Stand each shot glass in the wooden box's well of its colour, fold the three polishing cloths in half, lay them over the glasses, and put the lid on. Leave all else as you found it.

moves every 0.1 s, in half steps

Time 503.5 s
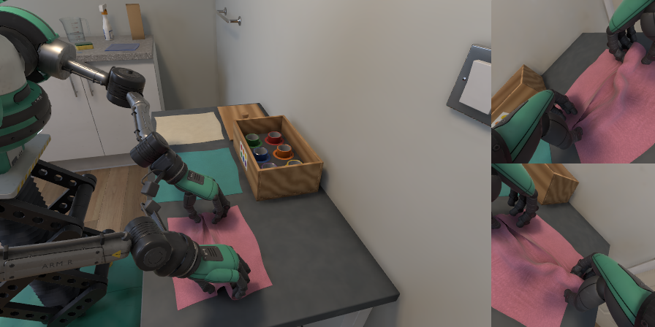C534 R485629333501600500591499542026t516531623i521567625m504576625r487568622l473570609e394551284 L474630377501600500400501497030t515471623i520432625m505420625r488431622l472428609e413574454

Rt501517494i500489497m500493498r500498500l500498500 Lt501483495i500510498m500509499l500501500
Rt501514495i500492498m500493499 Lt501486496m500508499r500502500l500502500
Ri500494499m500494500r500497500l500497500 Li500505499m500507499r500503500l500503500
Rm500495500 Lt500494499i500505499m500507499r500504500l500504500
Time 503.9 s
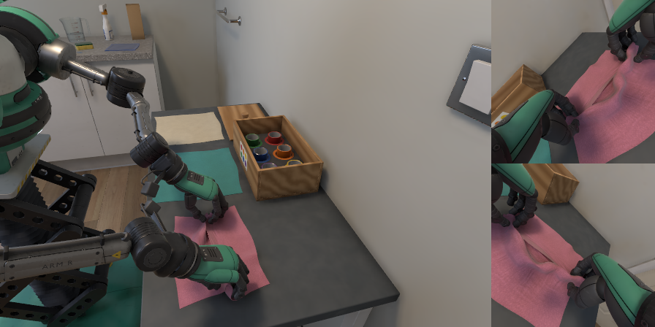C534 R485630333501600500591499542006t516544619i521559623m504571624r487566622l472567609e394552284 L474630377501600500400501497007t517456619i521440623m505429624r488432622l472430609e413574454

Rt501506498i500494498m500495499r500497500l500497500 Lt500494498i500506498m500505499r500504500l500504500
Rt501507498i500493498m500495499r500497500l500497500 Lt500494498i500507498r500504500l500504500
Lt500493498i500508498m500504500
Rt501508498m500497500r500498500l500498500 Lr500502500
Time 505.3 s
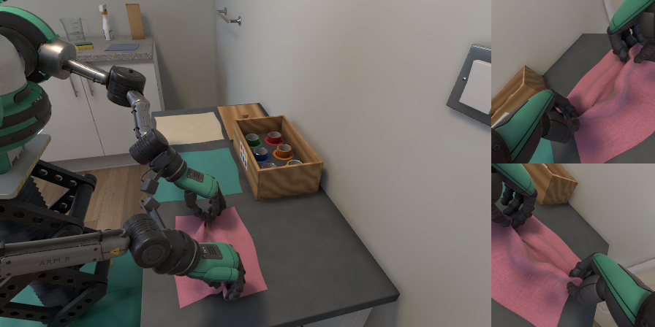C534 R485627333501600500591499541000t516545621i522558625m505560623r487556622l472558609e394550284 L474628377500600500400500497002t517456621i520441625m504436624r488441622l472439609e413573455

R500480500m500498500 L500480500t500489495i500511496
R502482500i498487495r500499500 L502482502m500504499r500501500l500501500
R504480500t501512495 L504482502t501488495r500501500
R506480502i498486495 L506480502500500498500i499511496
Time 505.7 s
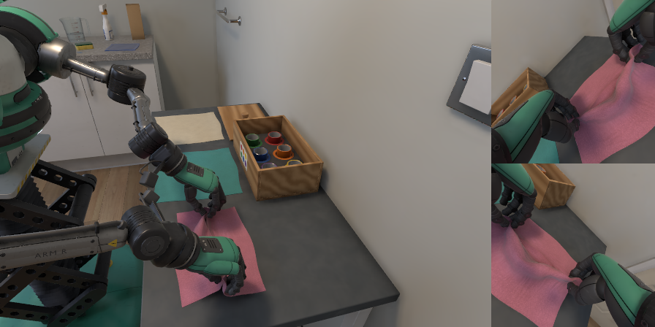C534 R486624333501600500591499541000t516545621i521559626m505559624r487555621l473557609e393548284 L474624378500600500400500497002t517456621i521441625m504437624r488442622l472440609e413572455

R510476503t501513494 L510478503m500504499l500501500
R516472503500500498500r500499500 L516474505500500498500i499512496r500501500e506480500
R520470503500500496500m500498499l500499500 L518470505500500496500
R522468503500500496500 L520468507502500496500
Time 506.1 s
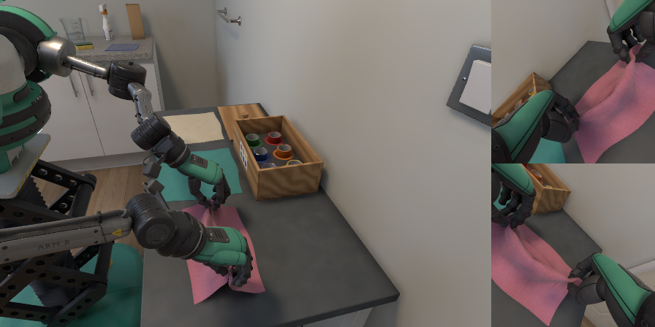C534 R489618333503600500591498541000t516545621i521558626m505559623r487555621l473557609e394549284 L478618378503600501400503497002t517456621i521442625m504437625r488443622l472441609e414569455

R522468505500500496500 L522466507502500496500t501487495
R522466505500500496500 L522466507l500501500
R522466505500500496500 L522466507500500496500m500504498r500501500e510470501
R524464503502500496500 L522466507500500496500i499513495m500505498e510462503
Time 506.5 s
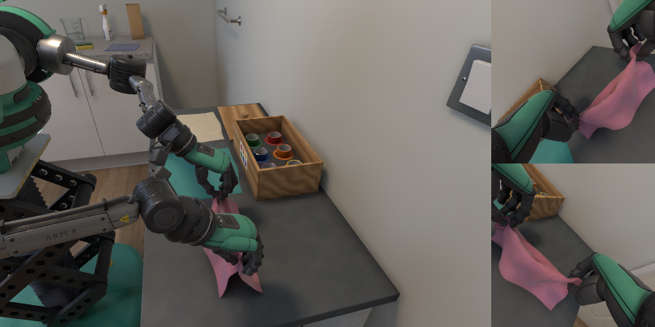C534 R494611334505600501591495541000t516545621i521558626m505559623r487554621l473556609e395552285 L483611380505600502400505497001t517455621i521441626m504437625r488444622l472442609e416564455

R522468503 L522466507500500496500t501487494e508468500
R520468503500500496500 L520468505500500496500
R518474503 L516472505
R516476503500502496500 L514476505502500498500
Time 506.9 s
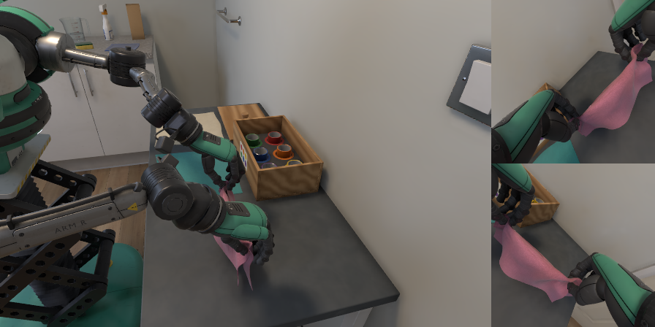C534 R498605335507600501591493541000t515545621i521558626m505559623r487554621l473556609e397555286 L487605381507600502400507497001t517455621i520441626m503437625r488444622l472442609e417559455

R512482503 L512482505502500498500
R508488502 L508488502500500498500
R504492500 L504492502
hold
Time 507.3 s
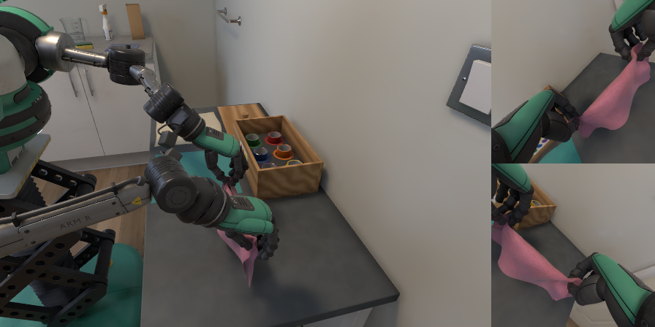C534 R500603335508600501591492541000t515545621i521558626m505559623r487554621l473556609e399557287 L488603382508600502400508497001t517455621i520441626m503437625r488444622l472442609e417558455

R500498500
hold
hold
hold
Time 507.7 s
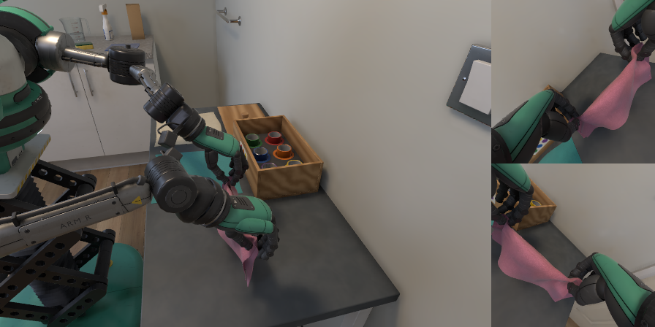C534 R500603335508600501591492541000t515545621i521558626m505559623r487554621l473556609e399557287 L488603382508600502400508497001t517455621i520441626m503437625r488444622l472442609e417558455

hold
hold
hold
hold
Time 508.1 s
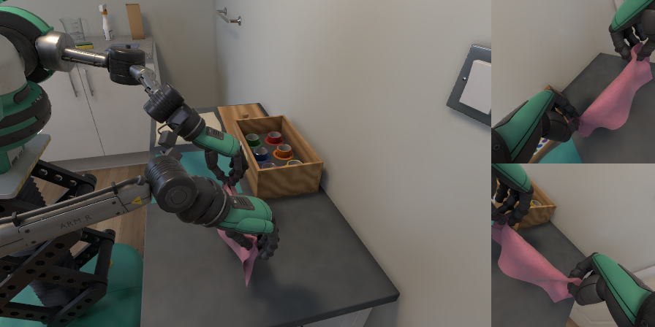C534 R500603336508600501591492541000t515545621i521558626m505559623r487554621l473556609e399557287 L488603382508600502400508497001t517455621i520441626m503437625r488444622l472442609e417558455

hold
hold
hold
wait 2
R498502500 L498502500
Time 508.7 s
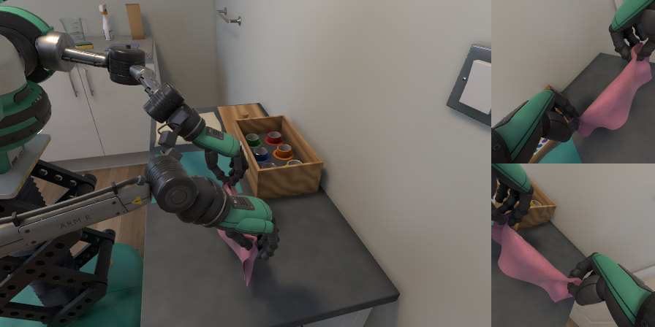C534 R500603336508600501591492541000t515545621i521558626m505559623r487554621l473556609e399557287 L488603382508600502400508497001t517455621i520441626m503437625r488444622l472442609e417558455

R496504498500498498500 L496504500500500498500
R492510498502498496500 L492510500502500496500
R488514495502500494500 L488514497502500494500
R482516495502500492500 L482516497502500492500
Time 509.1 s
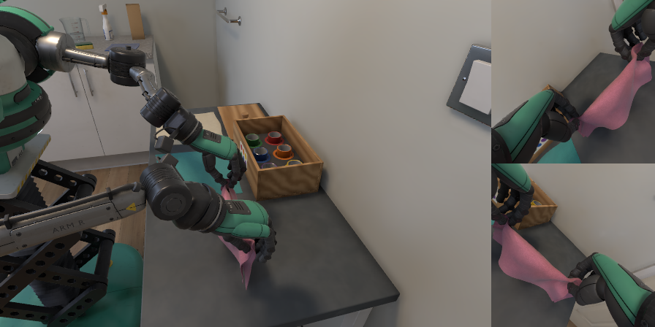C534 R499605335511599503590489541000t515545621i521558626m505559623r487554621l473556609e397554286 L487605381511599503401511497001t517455621i520441626m503437625r488444622l472442609e417559455

R478518493502498492500 L478518497502500492500
R476518493502498492500 L474518497500500492500
R474516493501500490500 L472516495500500492500
R472514493503500490500 L472514495503500490500
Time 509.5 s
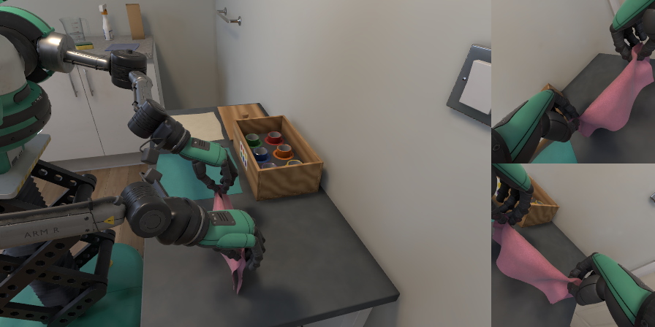C534 R494608334517598504589483542000t515545621i521558626m505559623r487554621l473556609e392544284 L482608380517599504401517498001t517455621i520441626m503437625r488444622l472442609e416562458

R470512492502500492500 L470514494503500490500
R470514490502500492500 L470516494502500492500
R470514492502500492500 L472516495502498492500e494524500
R472516493503500490500 L472516495502498492500e492528500
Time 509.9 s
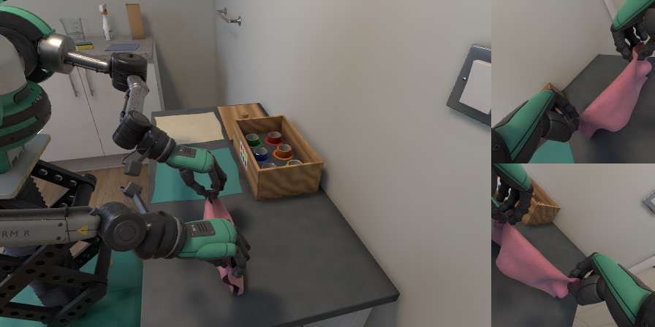C534 R488611332523597506588477541000t515545621i521558626m505559623r487554621l473556609e388534284 L476612379524597505403524498001t517455621i520441626m503437625r488444622l472442609e416565458

R472518493503500490500 L472516495502500492500e490532499
R472518493500500492500 L472518497505500490500e488536499
R472520491500500492500 L472520495503500490500e486542497
R472520493502500492500 L472520495502500492500e484544497
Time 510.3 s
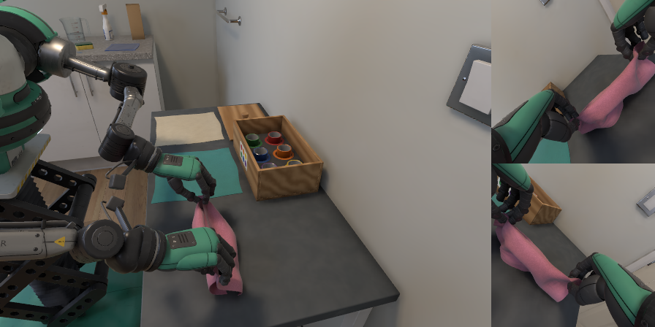C534 R483615331530595507586470541000t515545621i521558626m505559623r487554621l473556609e383536282 L471615378530595507405530498001t517455621i520441626m503437625r488444622l472442609e413573458

R474520493502500492500 L474518495502500492500e482542495
R474520493501500490500 L474518497503500490500e480542495
R472520493501500490500 L472520495503500490500e478542495
R472520493503502490500 L474520497503500490500e476542493
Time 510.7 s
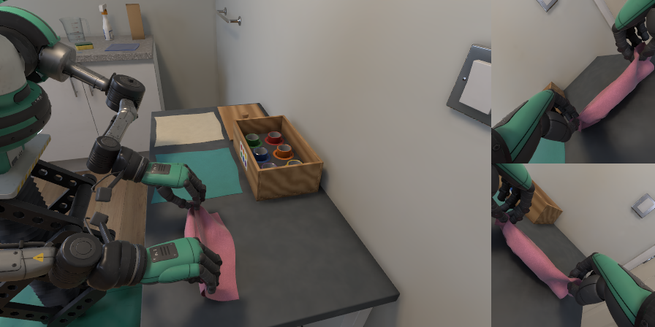C534 R477619330536593509584464541000t515545621i521558626m505559623r487554621l473556609e375542280 L465619377536593508407536499001t517455621i520441626m503437625r488444622l472442609e409581457

R474520491502502492500 L474518495503500490500e476540493
R474518491503500490500 L474520495503498490500e474540493
R474518491501500490500 L474520495502500492500e474538491
R478516493500500492500 L478516497502500492500e476530495
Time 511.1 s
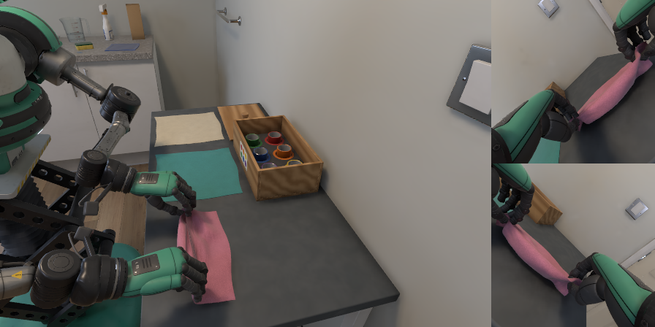C534 R472623328542590510581457540000t515545621i521558626m505559623r487554621l473556609e365551280 L460623375542590510409543499001t517455621i520441626m503437625r488444622l472442609e404590455

R484514495500500494500 L482512499502500494500e482522495
R490508495500500494500 L486510499502500496500e484518495
R494504498 L492506500e488516495
R498502498 L496502500500500498500
